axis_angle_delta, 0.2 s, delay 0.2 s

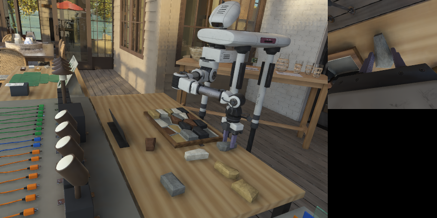R 432 521 32, 0 0 -100, 3 100 0, 48. Base. Camera 1189 1297 564, -41 -84 -35, -91 41 8

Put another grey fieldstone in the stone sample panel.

position: 0.1 -0.3 5.7; rotation: -0.02 0.03 -1.00 1.0; gripper: 3.7
base: 0.0 0.0 0.0
